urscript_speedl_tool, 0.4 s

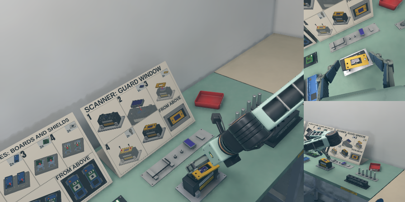R 61 676 587, -32 83 46, 85 5 52, 109. Camera 793, -9 57 81, 99 16 0

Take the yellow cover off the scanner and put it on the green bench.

speedl(in_tool([-0.027, 0.003, 0.037, 0.00, 0.00, 0.00]), a=5)
rq_move(54)
